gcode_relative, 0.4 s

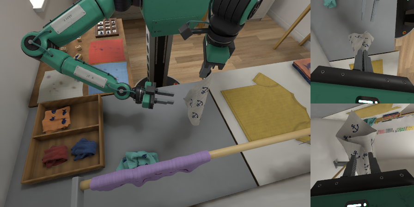R 505 -118 196, 32 94 -10, -95 32 0, 30. L 545 -44 377, -1 0 -100, -93 36 1, 2. Base. Camera 826 -283 719, -50 15 -85, 24 97 3

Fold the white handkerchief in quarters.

T1 G91 G1 X0.1 Y0.8 Z-0.5 A0.7 B-0.2 C-0.3 S30.6
T2 G91 G1 X-0.1 Y-0.7 Z0.1 A0.3 B-0.4 C4.4 S0.0
